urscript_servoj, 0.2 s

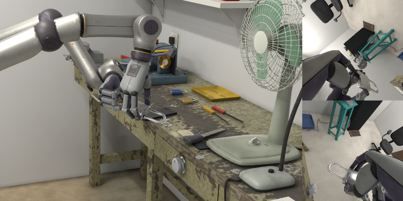R joints -6 59 35 -27 101 137, 629 -293 150, 21 32 -92, -62 -69 -38, 50, tips 17 18 137, 25 84 138, 5 84 138, -11 28 70. L joints -22 66 83 -89 -56 -62, 592 -258 155, 57 -82 -4, 81 55 19, 0, tips 17 -41 136, 23 -62 139, 5 -32 80, -11 -28 71. Camera 415 -1747 608, 16 95 -28, 99 -16 3
servoj([-0.1070, 1.0303, 0.6105, -0.4779, 1.7691, 2.3888]) # right
rq_move(135) # right
set_thumb([0.017, 0.018, 0.137]) # right
set_index([0.025, 0.084, 0.138]) # right
set_middle([0.005, 0.084, 0.138]) # right
set_ring([-0.011, 0.028, 0.070]) # right
servoj([-0.3795, 1.1558, 1.4564, -1.5563, -0.9720, -1.0735]) # left
rq_move(255) # left
set_thumb([0.017, -0.041, 0.136]) # left
set_index([0.023, -0.062, 0.139]) # left
set_middle([0.005, -0.032, 0.080]) # left
set_ring([-0.011, -0.028, 0.071]) # left

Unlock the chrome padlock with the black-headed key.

servoj([-0.1076, 1.0272, 0.6128, -0.4793, 1.7690, 2.3881]) # right
rq_move(170) # right
set_thumb([0.017, 0.053, 0.128]) # right
set_index([0.024, 0.067, 0.134]) # right
set_middle([0.005, 0.065, 0.132]) # right
servoj([-0.3794, 1.1566, 1.4556, -1.5560, -0.9723, -1.0731]) # left
set_thumb([0.016, -0.036, 0.136]) # left
set_index([0.023, -0.066, 0.138]) # left
set_middle([0.005, -0.033, 0.083]) # left
set_ring([-0.011, -0.028, 0.074]) # left
